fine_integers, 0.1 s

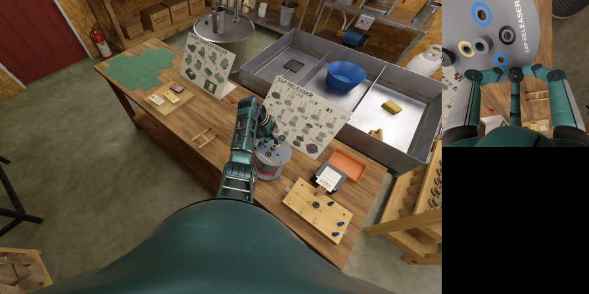R 574 -156 203, 0 0 -100, -6 100 0, 27, tips 0 -22 151, 20 12 151, -18 11 151. Base. Head 1 57. Camera 99 2 900, 54 1 -84, 3 -100 0
57370,-15595,20294,923,-31387,-20,2740,0,-2164,15106,2009,1160,15136,-1833,1058,15127,0,0,0,255,10008

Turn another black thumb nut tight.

57308,-15626,20189,8343,-30251,-28,2790,0,-2059,15067,1984,1088,15117,-1981,1157,15177,-8,0,-1,258,10008
